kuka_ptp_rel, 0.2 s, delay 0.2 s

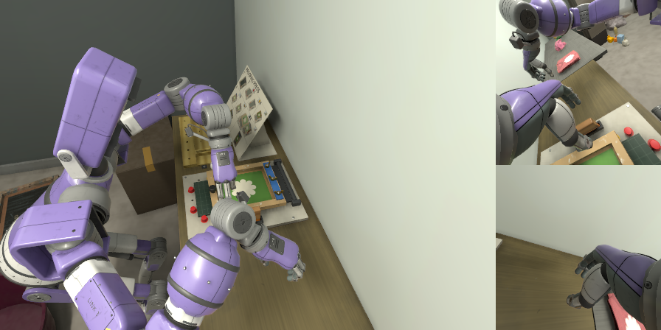R joints 120 64 -58 109 62 -100 59, 551 -327 192, 0 0 -100, 91 -41 0, 46, tips 15 17 125, 21 77 126, 4 77 126, -13 77 122. L joints 139 25 -82 99 113 -69 -12, 453 -64 199, -1 5 -100, -3 100 5, 70, tips 15 -4 124, 23 -89 125, 6 -89 125, -10 -40 66. Torso joints 289. Base. Camera 412 -584 822, 16 69 -71, 97 -23 0

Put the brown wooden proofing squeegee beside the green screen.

END
